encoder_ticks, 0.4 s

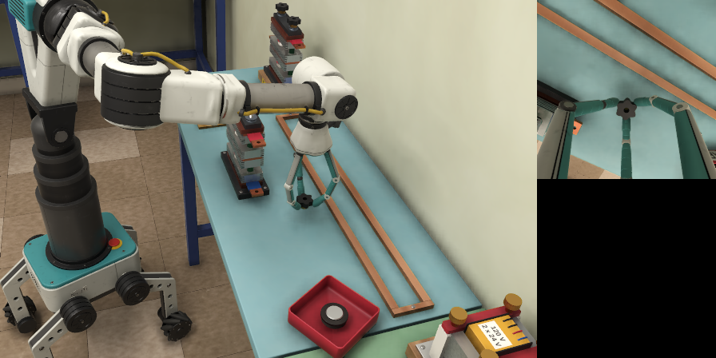R joints 58 109 -63 97 -79 77 -81, 344 -610 43, 0 0 -100, -33 -94 0, 31, tips 0 -21 198, 18 11 199, -20 11 199. Torso joints 249. Camera -305 -1292 828, 49 62 -61, 80 -60 4
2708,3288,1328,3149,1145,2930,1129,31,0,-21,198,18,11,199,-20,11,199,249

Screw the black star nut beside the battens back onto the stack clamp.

2742,3317,1457,3193,1171,3083,996,16,0,-3,193,-6,-4,189,6,-3,189,249
